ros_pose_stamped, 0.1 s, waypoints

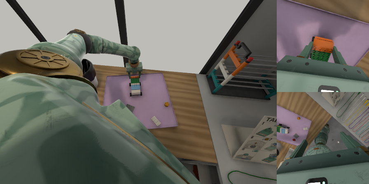R 391 -130 521, 0 0 -100, 0 -100 0, 110. L 430 465 97, 0 0 -100, 79 -61 0, 62. Base. Head 47 56. Camera 88 52 685, 38 41 -83, 73 -68 0
right_pose: {position: {x: 0.3906, y: -0.1304, z: 0.5213}, orientation: {x: 1.000, y: 0.000, z: -0.002, w: 0.001}}
right_gripper: {position: 0.1100}
left_pose: {position: {x: 0.4303, y: 0.4649, z: 0.0968}, orientation: {x: 0.897, y: 0.442, z: 0.000, w: 0.001}}
left_gripper: {position: 0.0624}
base: {forward: 0.0000, left: 0.0000, turn_left: 0.000}
head: {pan: 0.825, tilt: 0.980}

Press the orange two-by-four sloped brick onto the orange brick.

right_pose: {position: {x: 0.3909, y: -0.1305, z: 0.5212}, orientation: {x: 1.000, y: 0.000, z: -0.001, w: 0.000}}
left_pose: {position: {x: 0.4305, y: 0.4651, z: 0.0966}, orientation: {x: 0.899, y: 0.438, z: 0.000, w: 0.001}}
left_gripper: {position: 0.0514}
base: {forward: -0.0001, left: 0.0001, turn_left: 0.001}
head: {pan: 0.841, tilt: 0.979}
